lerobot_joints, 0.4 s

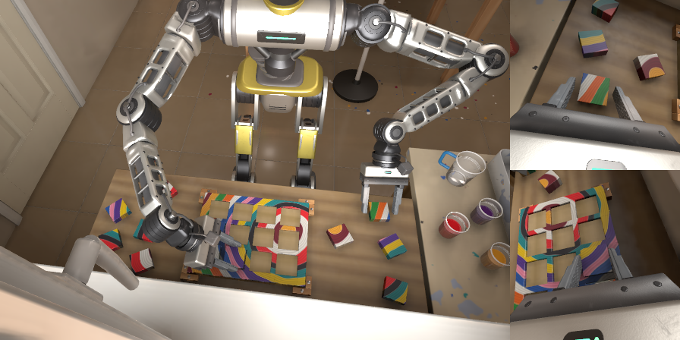R joints 69 25 -73 54 -70 68 -71, 579 -76 839, 2 67 -74, 100 -3 -1, 49. L joints 44 78 -75 133 -161 59 78, 411 293 823, 67 3 -74, 5 -100 0, 70. Torso joints 361. Base. Camera 842 13 1643, -54 -6 -84, -10 100 -2
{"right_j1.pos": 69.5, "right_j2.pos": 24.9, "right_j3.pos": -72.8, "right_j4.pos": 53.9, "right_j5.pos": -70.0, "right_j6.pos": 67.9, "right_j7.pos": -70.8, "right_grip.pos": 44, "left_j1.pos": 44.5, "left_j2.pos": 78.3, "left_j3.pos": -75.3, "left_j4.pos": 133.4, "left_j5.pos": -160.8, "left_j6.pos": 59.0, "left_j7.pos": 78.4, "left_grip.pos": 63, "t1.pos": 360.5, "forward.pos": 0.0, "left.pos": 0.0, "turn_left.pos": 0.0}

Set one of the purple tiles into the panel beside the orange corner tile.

{"right_j1.pos": 69.3, "right_j2.pos": 25.3, "right_j3.pos": -73.2, "right_j4.pos": 55.1, "right_j5.pos": -70.8, "right_j6.pos": 66.8, "right_j7.pos": -69.8, "right_grip.pos": 58, "left_j1.pos": 44.6, "left_j2.pos": 78.3, "left_j3.pos": -75.3, "left_j4.pos": 133.4, "left_j5.pos": -160.3, "left_j6.pos": 59.1, "left_j7.pos": 78.1, "left_grip.pos": 32, "t1.pos": 360.3, "forward.pos": -0.2, "left.pos": 0.0, "turn_left.pos": 0.0}
